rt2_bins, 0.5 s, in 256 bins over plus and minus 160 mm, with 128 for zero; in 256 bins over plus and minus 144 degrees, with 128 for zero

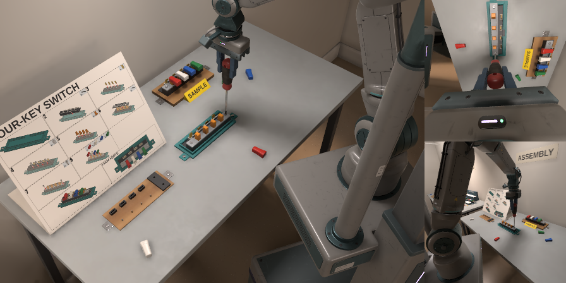R 433 263 209, 0 0 -100, 84 55 0, 31. Base. Camera -538 646 1076, 63 -22 -75, -33 -95 1

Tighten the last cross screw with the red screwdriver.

0 129 128 128 128 128 76 205 128 128 128
